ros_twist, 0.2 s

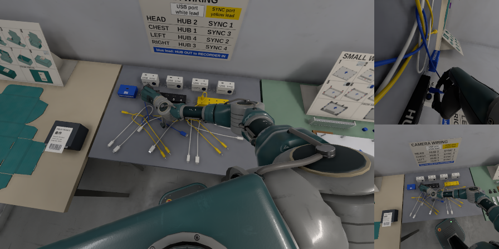R 650 -8 48, 83 -29 -47, 39 92 12, 2, tips 15 35 106, 18 58 109, 7 45 63, -10 43 56, -22 42 51. Base. Head -18 65. Camera 109 -21 741, 39 -13 -91, -31 -95 0

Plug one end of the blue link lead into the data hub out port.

twist: {linear: {x: 0.004, y: 0.000, z: 0.012}, angular: {x: 0.00, y: 0.00, z: 0.00}}
gripper: {position: 0.001}
thumb: {thumb_x: -0.007, thumb_y: -0.068, thumb_z: 0.031}
index: {index_x: -0.017, index_y: 0.075, index_z: 0.032}
middle: {middle_x: 0.000, middle_y: -0.004, middle_z: 0.024}
ring: {ring_x: 0.000, ring_y: -0.013, ring_z: 0.031}
little: {little_x: 0.004, little_y: -0.010, little_z: 0.030}
cmd_vel: {linear: {x: 0.000, y: 0.000}, angular: {z: 0.00}}
head: {pan: 0.00, tilt: 0.00}
